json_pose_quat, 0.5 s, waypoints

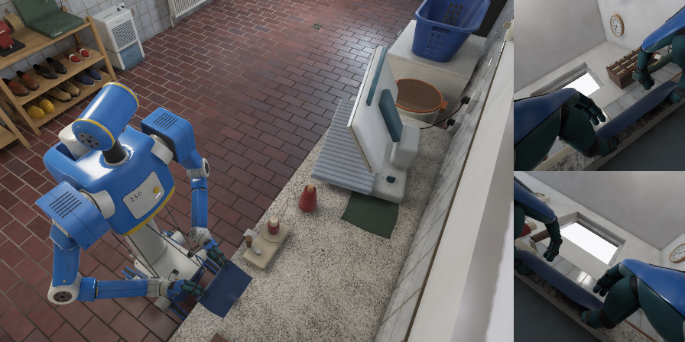R 452 -119 2, 94 27 -22, 21 6 98, 37, tips 16 15 124, 21 64 123, 4 69 124. L 452 16 1, 94 -27 -22, -21 6 -98, 35, tips 16 -16 124, 21 -63 123, 4 -69 124. Base. Camera 874 -344 1256, -36 52 -77, 83 55 -1
{"right": {"position": [0.452, -0.119, 0.002], "rotation": [0.376, 0.469, 0.623, 0.501], "gripper": 0.037, "thumb": [0.016, 0.015, 0.124], "index": [0.021, 0.064, 0.123], "middle": [0.004, 0.069, 0.124]}, "left": {"position": [0.452, 0.016, 0.001], "rotation": [0.377, -0.469, 0.624, -0.499], "gripper": 0.035, "thumb": [0.016, -0.016, 0.124], "index": [0.021, -0.063, 0.123], "middle": [0.004, -0.069, 0.124]}, "base": [0.000, 0.000, 0.000]}

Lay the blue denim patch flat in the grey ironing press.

{"right": {"position": [0.448, -0.119, 0.016], "rotation": [0.375, 0.471, 0.622, 0.501], "gripper": 0.018, "thumb": [0.016, 0.036, 0.120], "index": [0.021, 0.061, 0.123], "middle": [0.004, 0.065, 0.124]}, "left": {"position": [0.447, 0.017, 0.017], "rotation": [0.376, -0.470, 0.620, -0.503], "gripper": 0.017, "thumb": [0.016, -0.037, 0.120], "index": [0.021, -0.061, 0.123], "middle": [0.004, -0.065, 0.124]}, "base": [0.001, 0.000, 0.000]}
